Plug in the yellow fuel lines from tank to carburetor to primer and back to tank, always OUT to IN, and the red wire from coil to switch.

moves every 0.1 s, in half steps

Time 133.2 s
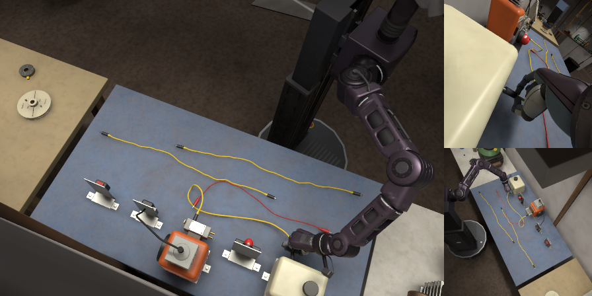C566 R566786291490598485413499549000t512533590i517547592m506538552r492536547l482535543e625701327

R500500492
R500498492
Rt504508496i500491495
hold
hold
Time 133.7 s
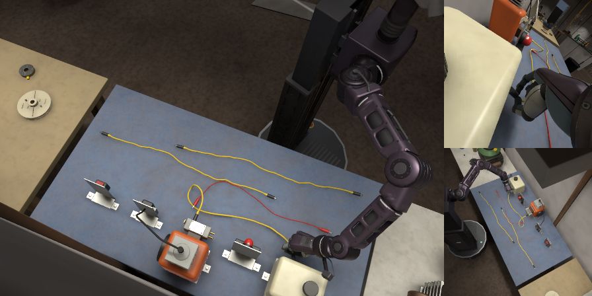C566 R566786289490598484413499549000t512533590i518547592m506538552r492536547l482535543e624701327

R501500510
R503500518t503506497i498494496
R505498522t503504498i498496497m500500501
R507494522r500500501l500499501
R509490521m500500502
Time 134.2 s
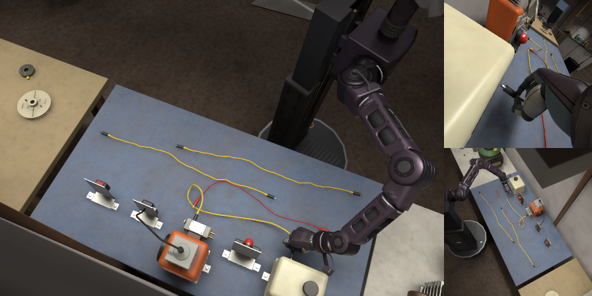C566 R567786293490598484413499549000t513532590i515547592m506538553r492536547l482535543e626699328

R509488521r500500502
R505490514
hold
hold
hold
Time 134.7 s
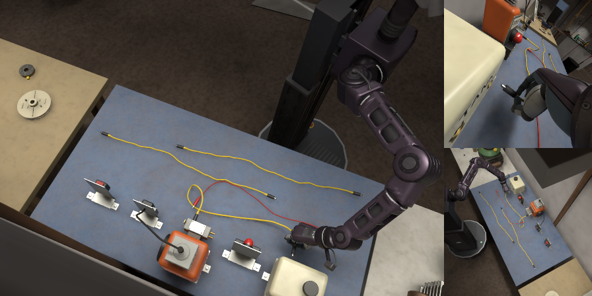C566 R568784295490598484413499549000t513532590i515547592m506538554r492536549l481534544e628697329

R509500521t502505498i501494497
R516504537498500502500r500500499l501500500
R516518535488500507500
R512536527481500509500t502506497m500500499
R505544516477500511500l500501499
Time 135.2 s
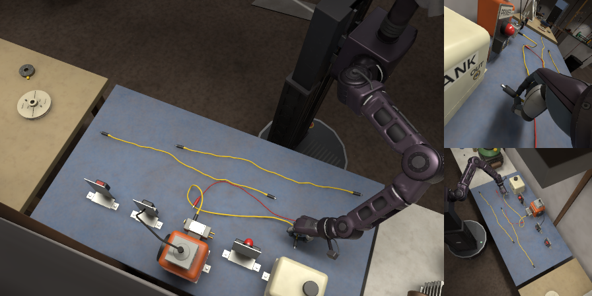C566 R570787301487597479413499549000t513532590i515547592m506538554r492536548l482534544e635700330

R502544508477500511500r500501499
R500538504481500511500
R500530502482500509500
R502520502486500505500
R500514502492500502500m500500499
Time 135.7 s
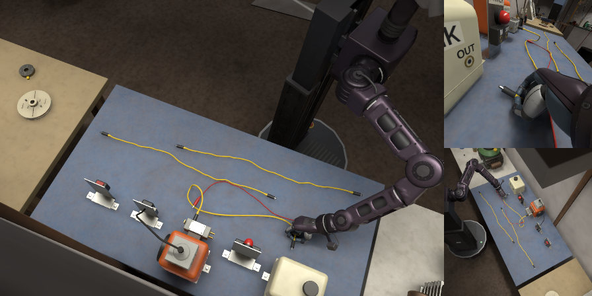C566 R570798301478589461413500549000t513532590i515547592m506538553r492537547l482535543e643713332

R500508502496500502500t502503498i501497497m500500501r500499501l500500501
Rt502498500i500502499m500499506r500499503l500499502
Rt501494500i499506499m499500507r500498504l501498506
Ri499506500m499501506r500498507l500498504
Rt500494501i499505501m500500502r500499507
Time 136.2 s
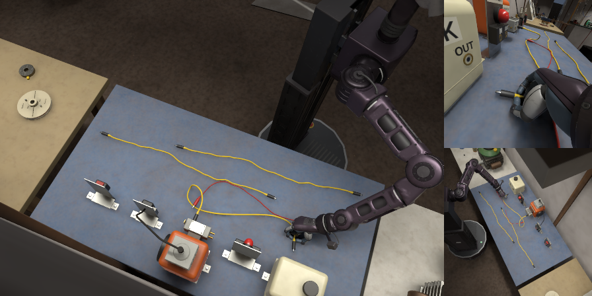C566 R570799301477588459413500549003t514529589i515552591m505537559r492534551l482533547e644715332

Rt501495501i500502500m500500502r500500506l500500501
Rt500496501r500500504l500500501
Rt500497501r500501504l501500502
Rm500500501
Ri500499501r499501502
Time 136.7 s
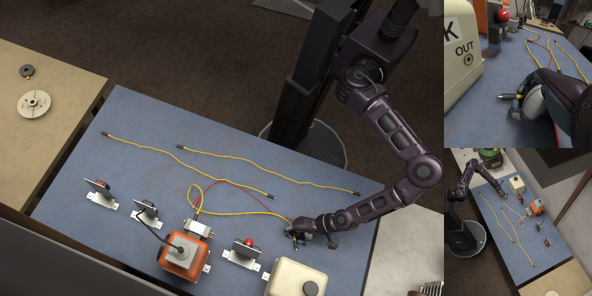C566 R571799301477588460413499549008t515524590i515554591m505537561r492533557l482533549e644715332

hold
Rt500500501i500499500m500499501
Rt500501500i500498499r500501499
R500500502t500506498i501495498m500500499r501500498l500500499
Rt500509496i501492496m500500497r501500497l500500498
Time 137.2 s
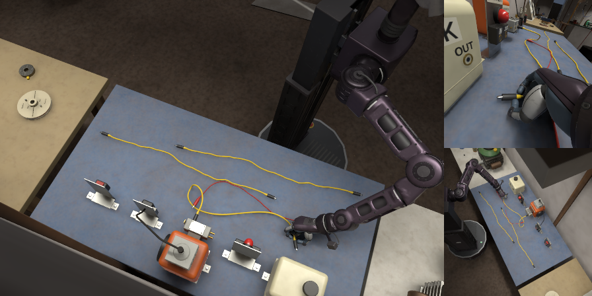C566 R570799301477588460413499549006t515525590i515551591m505536562r491534557l482533550e644715332

Rt500510496i501491496
Rt501508497i501493497m500500497r500500497l501500498
Rm500500497l501500498
Rt501507497i501493497r500500497
R500498502t501508496i501493497m500500497l500500498
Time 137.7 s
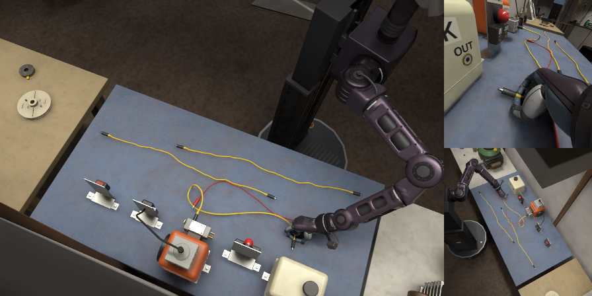C566 R570799302477589460413499549000t514530590i516547590m505537557r492534553l483533546e644715332

Rt501509496i501492497r500500498l500500498
Rm500500497r500500498
Ri501493497r500500498l500500498
hold
Rt502505497i501497498m500500501r500501500l500500501
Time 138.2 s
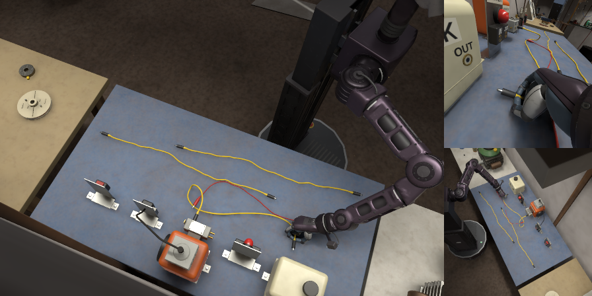C566 R570798302477589460413500549000t514531590i516546590m505537554r492533550l482533544e644715332

Rt501498500i499504501m500500505r500501503l500500504
Rt501494501i499508501m500501507r500500503
Rt501493501i499508501m500501506r500499503
R500500502t501493501i499506501m500500504r500499503
Rt500497500i499502500r500500503l500500501
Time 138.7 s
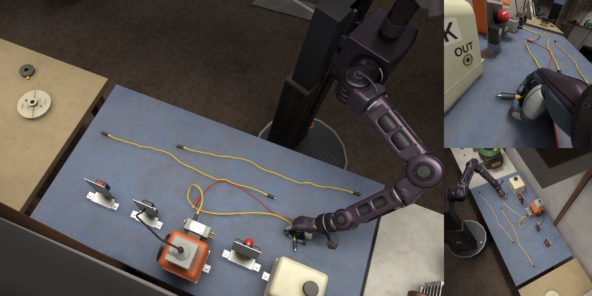C566 R570798302477588460413499549008t515525590i515554591m505537561r492533554l482533548e644715332

Rr500500503l500500501
R500496502t500501500i500499500r499501503l500500501
R500484502500498500500l500500501
R500470504500494500500r500502502l500500501
R499464514502486498500r500501499
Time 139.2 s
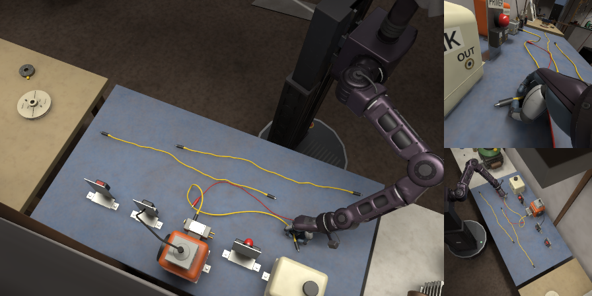C566 R570795302478589459412499547008t514524590i515554592m505536562r491534557l482533549e644712333

R499466522506478498500
R500468528508470498500
R502472528510468497500r500499499
R502474528510470497500
R502476528508470498500
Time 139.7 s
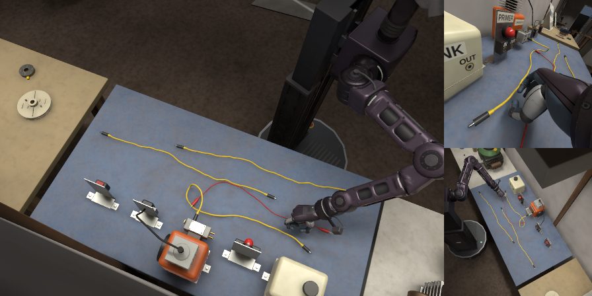C566 R571787308490592462403499523008t515525590i515554592m505536562r491534556l482533549e643700334

R501480524508474498500
R501482520506480498500
R501486514504484500500
R501490510504488500500
hold
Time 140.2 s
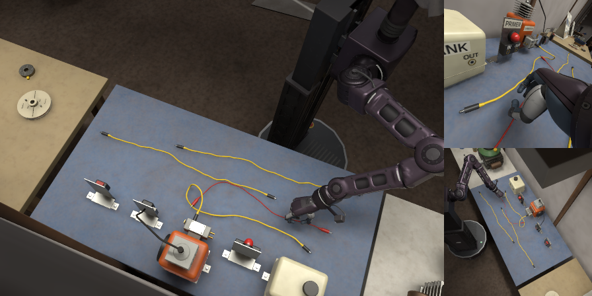C566 R571783313498594466400500505008t515525590i515554592m505536562r491533556l482533549e641695334

R500498504
hold
hold
R500498500498492500500
R498496496498484500500
R496494494500476502500
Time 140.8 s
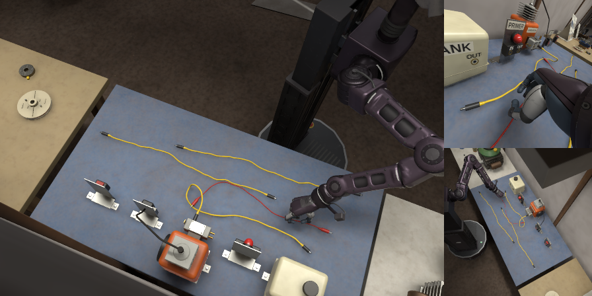C566 R571783313500594466400500500008t515525590i515554592m505536562r491533556l482533549e641695334

R495494490500470500500
R495494490500466500500
R495494490500464500500
R495494490500464500500e475504487
R495496490500466500500e467506486
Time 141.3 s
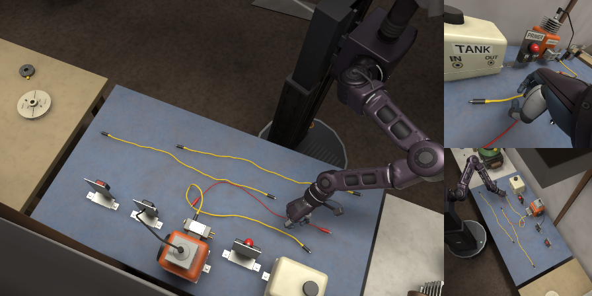C566 R570782309511594468405500468008t515525590i515554592m505536562r491533556l482533549e636697331

R495500490498466500500e471512486
R495502490498464500500e467518484
R497504490500464500500
R497504490500468500500
R495504490498472500500
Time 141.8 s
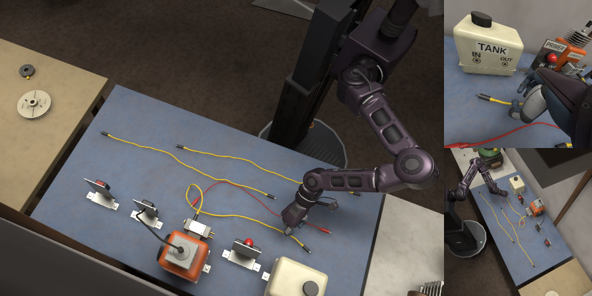C566 R569783306520594473420499439008t515525590i515554592m505536562r491533556l482533549e628701328

R498502494500476500500
R498500496500482500500
R498500498500488500500
R500500500
R502500500498498500500
